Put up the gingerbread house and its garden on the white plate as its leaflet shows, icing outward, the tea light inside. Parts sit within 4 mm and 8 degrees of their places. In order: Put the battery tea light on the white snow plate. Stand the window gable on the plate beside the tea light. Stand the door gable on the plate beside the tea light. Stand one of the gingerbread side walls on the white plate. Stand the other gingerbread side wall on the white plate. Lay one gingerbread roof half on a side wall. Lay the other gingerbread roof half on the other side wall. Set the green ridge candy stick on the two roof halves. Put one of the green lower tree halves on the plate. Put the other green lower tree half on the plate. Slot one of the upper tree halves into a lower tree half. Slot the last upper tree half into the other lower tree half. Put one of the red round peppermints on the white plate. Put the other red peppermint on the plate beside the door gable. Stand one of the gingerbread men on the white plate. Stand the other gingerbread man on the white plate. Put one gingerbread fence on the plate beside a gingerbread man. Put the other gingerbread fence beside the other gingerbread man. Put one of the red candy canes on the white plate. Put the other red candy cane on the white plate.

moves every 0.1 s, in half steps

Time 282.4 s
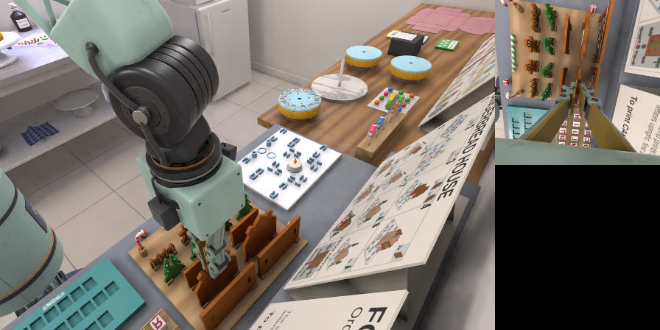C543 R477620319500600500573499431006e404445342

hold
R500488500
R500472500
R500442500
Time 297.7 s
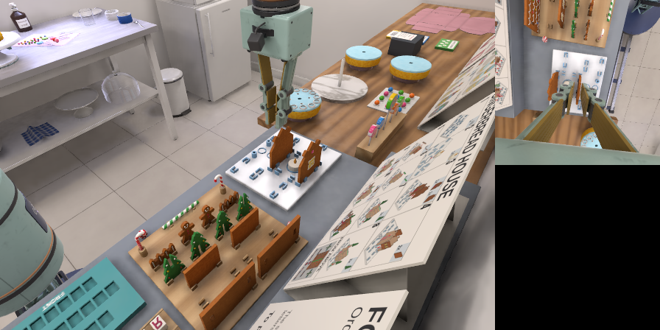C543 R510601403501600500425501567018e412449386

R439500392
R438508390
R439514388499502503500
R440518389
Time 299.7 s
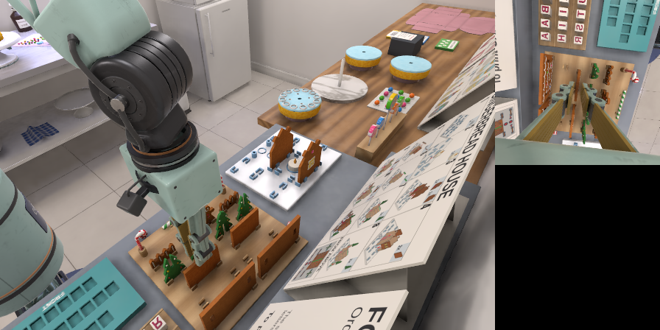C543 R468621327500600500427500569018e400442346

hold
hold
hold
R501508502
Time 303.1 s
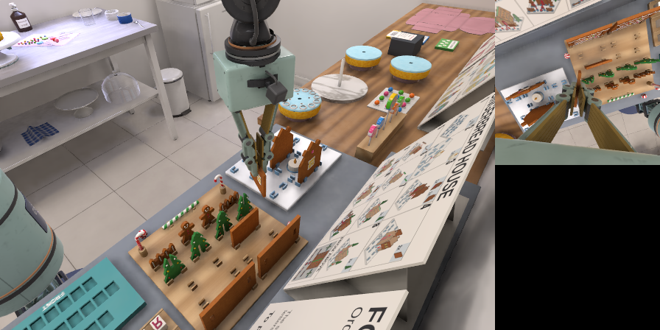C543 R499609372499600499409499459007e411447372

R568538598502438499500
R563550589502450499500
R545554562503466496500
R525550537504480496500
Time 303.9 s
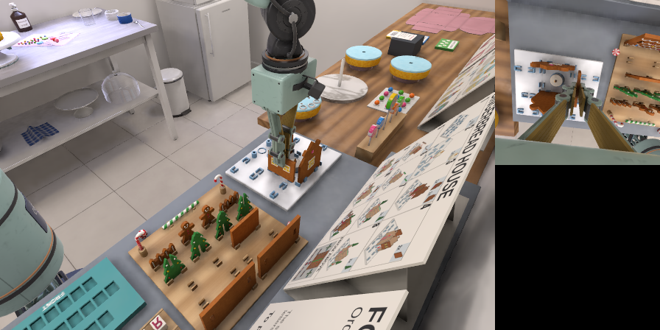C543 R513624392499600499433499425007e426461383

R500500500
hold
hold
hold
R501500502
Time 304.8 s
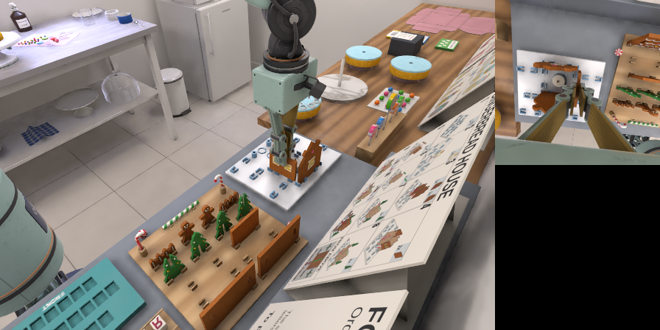C543 R514624394500600500433500426007e426461384

R507500505
R507502505
R505504506
R505506506
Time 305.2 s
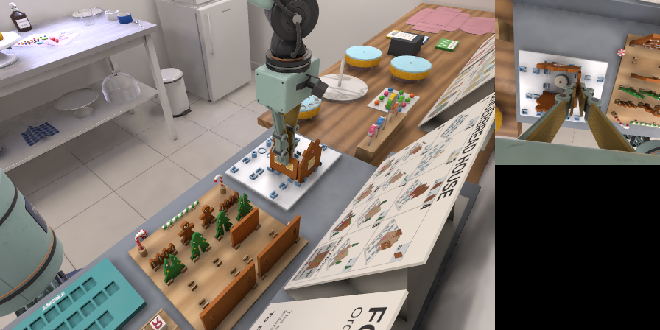C543 R515625395500600500433500426007e427462384

R504506504
R503508501
R500510500
R500510500
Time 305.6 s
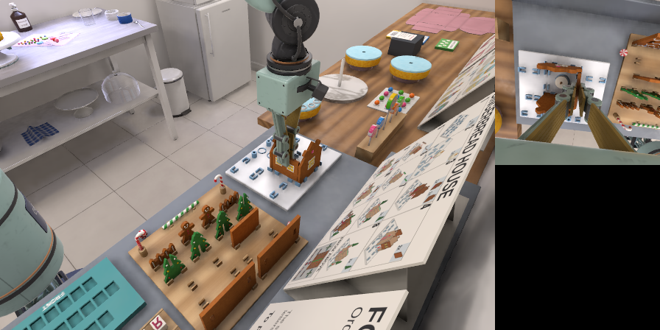C543 R516627395500600500433500426007e428464385

R500510500
R500510500
R499510498
R500508500
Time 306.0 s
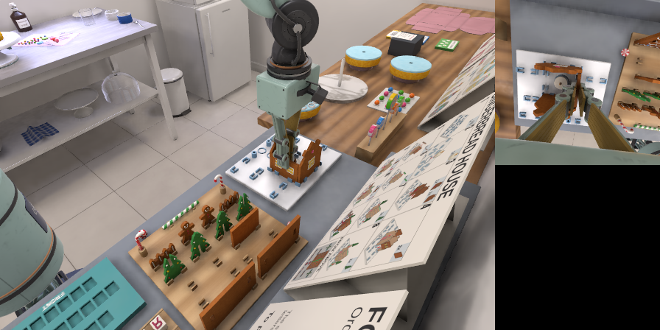C543 R516629395500600500433500426007e429465385

R500504500
hold
hold
R500502500500500500511
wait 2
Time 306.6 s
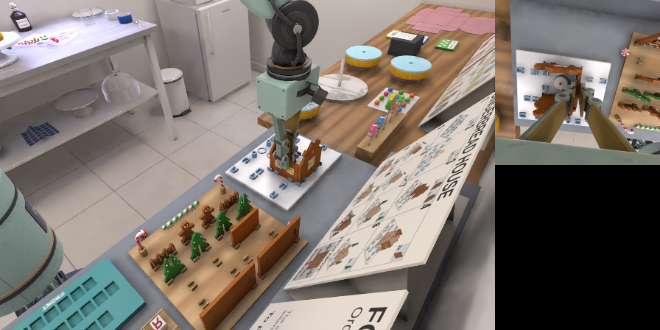C543 R516629395500600500433500426013e429465385

hold
hold
R500498500
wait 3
R500488500
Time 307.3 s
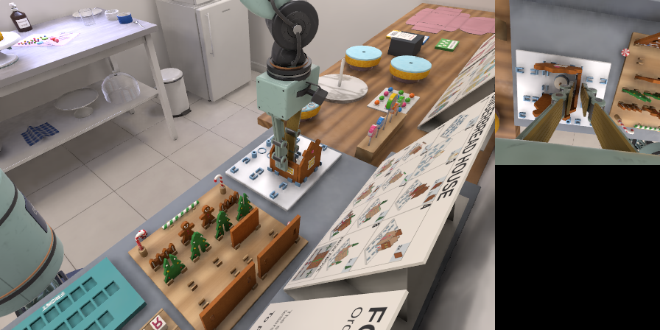C543 R516629395500600500433500426018e429465385

R500474500
R498456501
R496448497500498500500
R488446481500486500500
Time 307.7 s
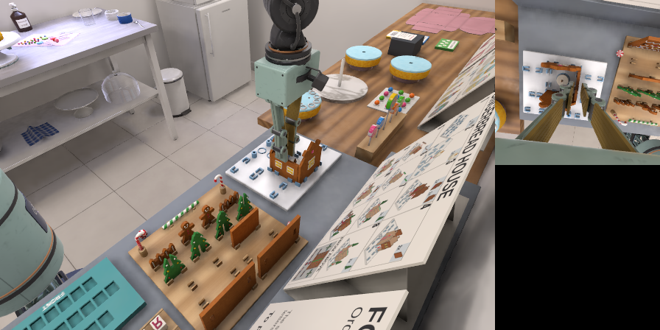C543 R515619395501600500435500424018e425460384

R478452462500472500500
R466468437501454502500
R455478424499438503500
R457488423499428503500
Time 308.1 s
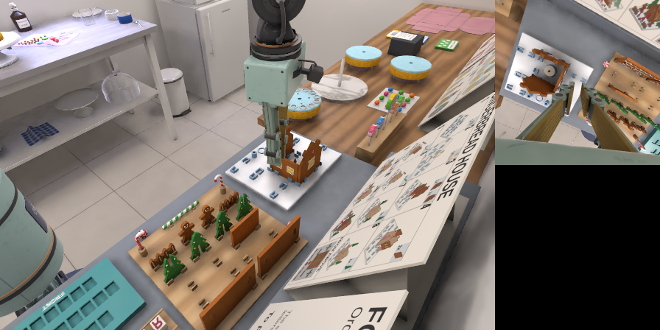C543 R508613381501600500467501406018e418453377

R459492433498424501500
R465498439498424501500
R466502441496426502500
R468504440496428502500
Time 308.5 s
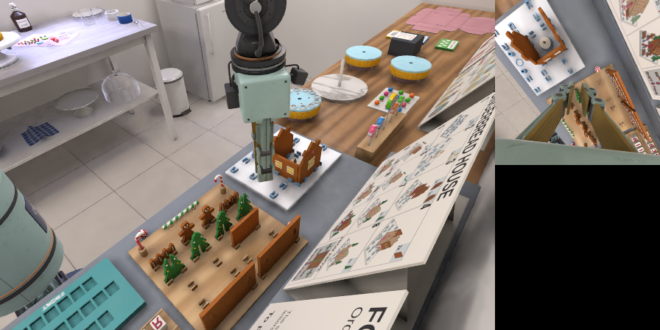C543 R500613368501600501522500402018e413449370

R464508438497430504500
R458512430499430503500
R456522421498434501500
R463530436498452501500
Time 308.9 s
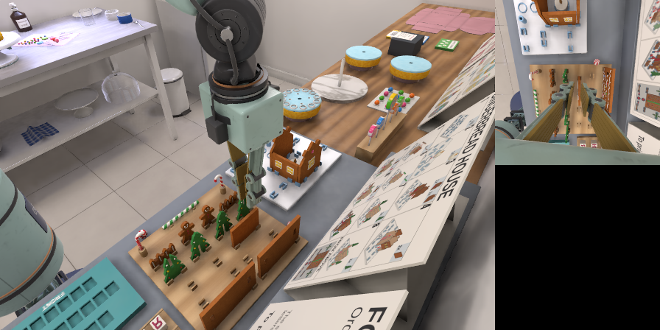C543 R492616353501600501566500425018e410447362

R475532459498470501500
R488530481496486502500
R496518493496496502500
R500508500
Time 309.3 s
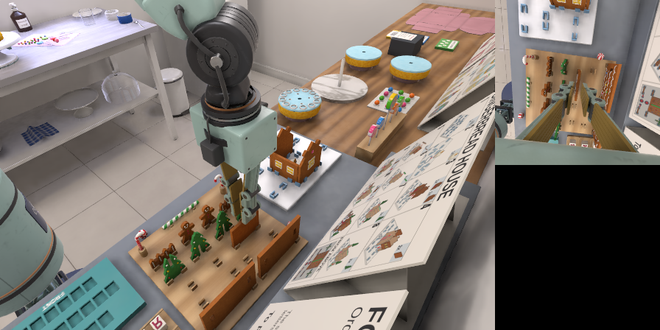C543 R490621349500600501573500431018e411448358

R500502500498500501500
R501500502
hold
hold
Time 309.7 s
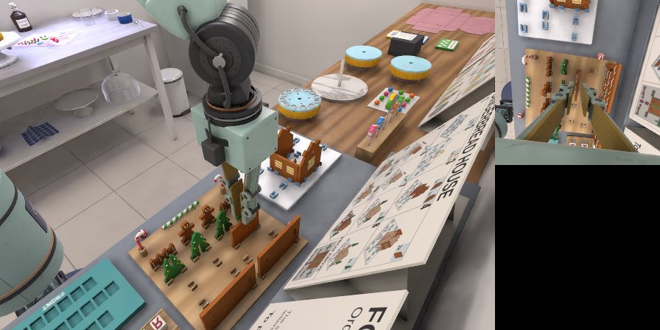C543 R490621349500600500573500431018e412449359

hold
R500508500
R502516499
R502530499
R500538500
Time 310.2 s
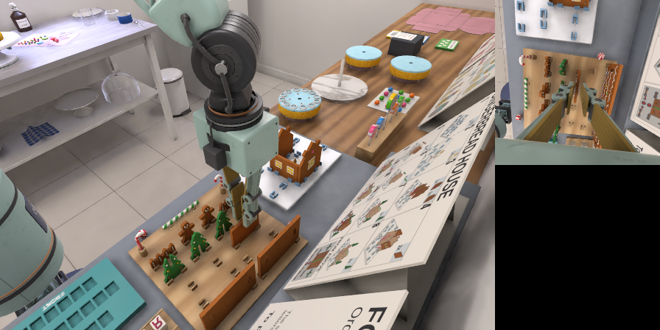C543 R490624349500600500573500431018e414450358

R500534500
R500522500
hold
R500504500
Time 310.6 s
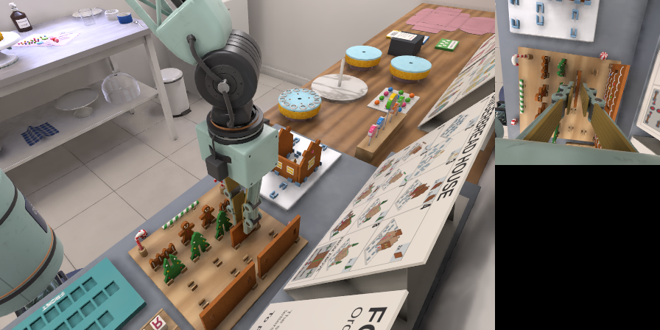C543 R490630349500600500573500431018e417453358

hold
R500500500500500500490
hold
hold
hold
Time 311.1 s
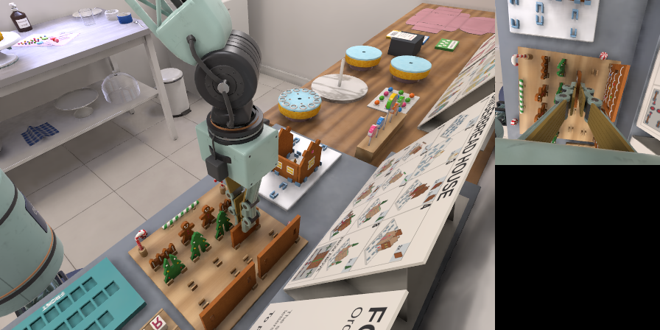C543 R490630349500600500573500431007e417453358

hold
hold
R500490500
R500476500
R501456502500502500500
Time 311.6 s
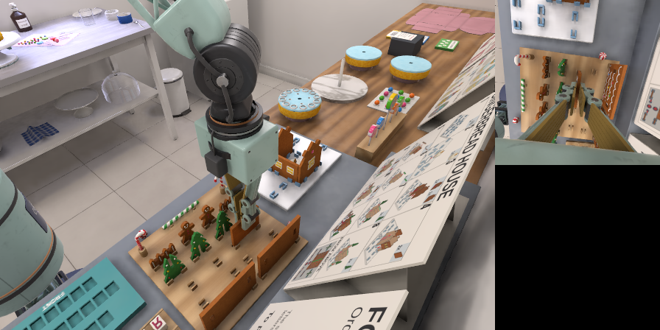C543 R490627349500600500573500431007e416452358

R505444509500508500500
R521430532500518500500
R538426557500528500500
R555428578500540500500
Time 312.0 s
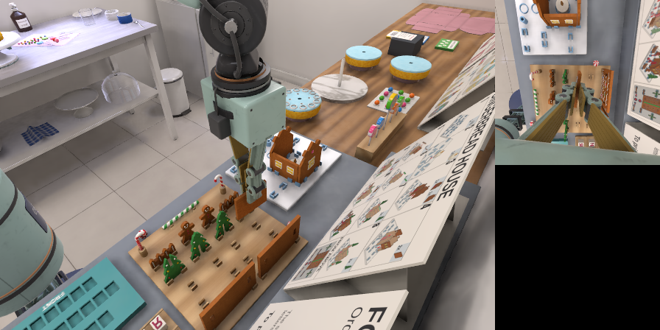C543 R495612357501600500561499421007e409446363

R559438587501552502500
R563448589501560502500
R561458590500566500500
R559466587502570499500
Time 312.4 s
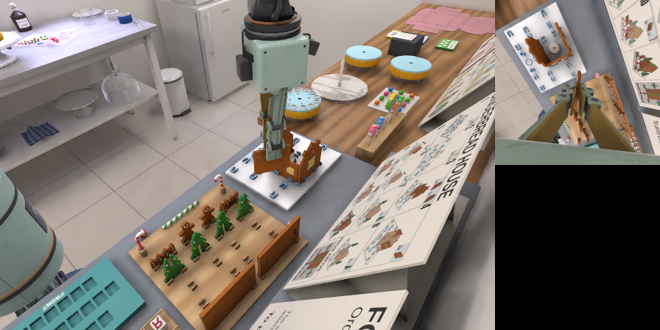C543 R508601376500600499520499402007e411448373

R559472585504570498500
R559476587504570498500
R561482590502570499500
R567492596502568499500
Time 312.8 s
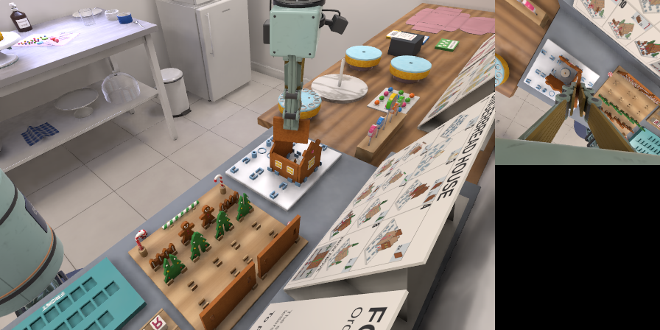C543 R520596395499600499469499405007e417453382

R568502600501562497500
R564522595503550496500
R555542582503538496500
R540564556503526496500
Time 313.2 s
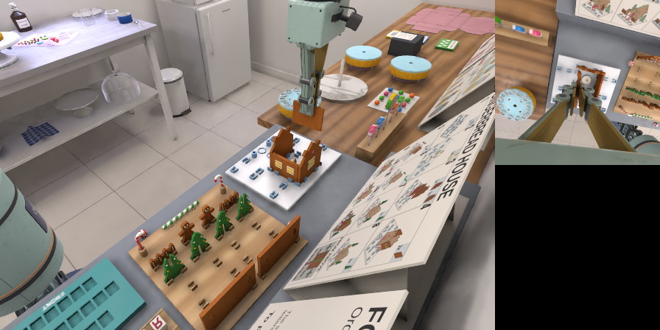C543 R532601413498600499438498421007e428464393

R522578531503518496500
R510588511503510496500
R503590501
R500576500
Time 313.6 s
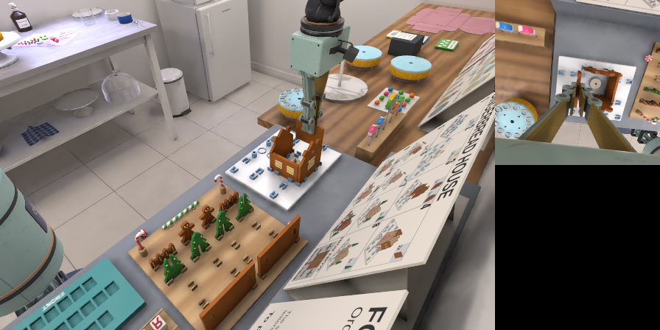C543 R534619416498600499433498425007e435473396

R499552498
R499524498
hold
hold
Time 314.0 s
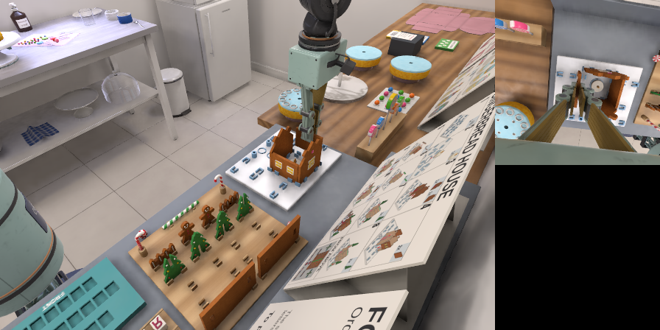C543 R534624416500600500434500425007e437476396

R500500500
hold
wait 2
R499500498
R496500496
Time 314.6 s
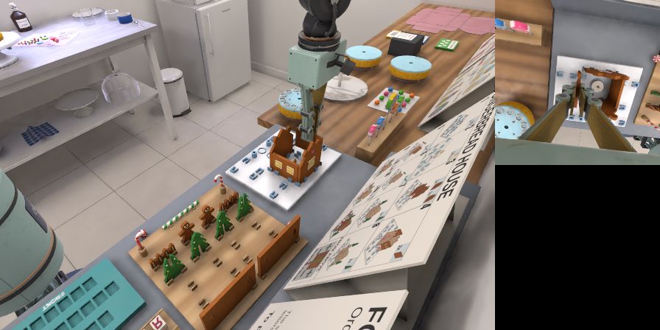C543 R534624416500600500434500425007e437475396

R494500492
R494502492
R492502493
R492502493
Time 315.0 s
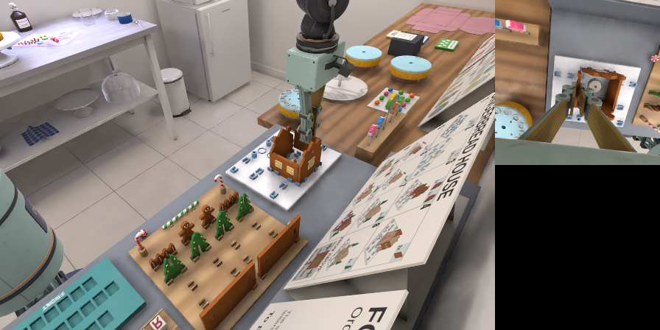C543 R533624414500600500434500425007e436474395

R494500492
R496502493
R496506496
R496508497
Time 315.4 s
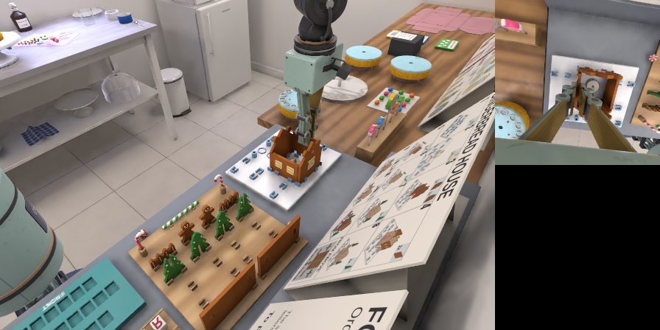C543 R532625413500600500434500425007e436474395

R499508498
R500508500
R500510500
R500512500
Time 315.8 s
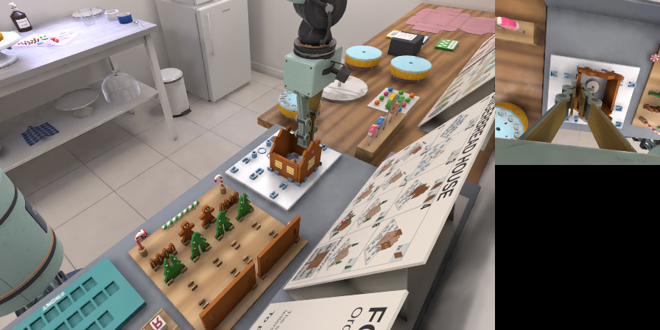C543 R531627413500600500434500425007e436475395

R500510500
R500510500
hold
R500504500
